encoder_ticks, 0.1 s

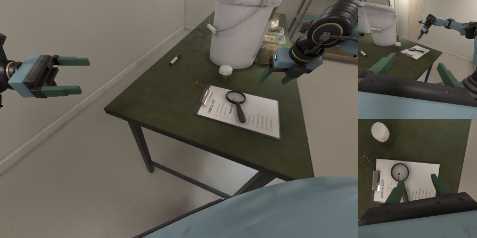R joints 51 96 -47 121 -103 77 54, 380 -491 135, 37 -17 -91, -43 -90 -1, 70. L joints 51 24 -23 76 -61 87 -68, 506 96 212, -16 -98 -10, -98 17 -10, 110. Torso joints 149. Camera 94 -28 418, 62 -24 -75, -36 -93 0
2630,3140,1518,3422,872,2922,2661,70,2627,2319,1787,2909,1352,3036,1273,110,149

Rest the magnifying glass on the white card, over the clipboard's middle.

2633,3146,1522,3415,882,2925,2648,70,2627,2319,1787,2909,1352,3036,1273,110,149
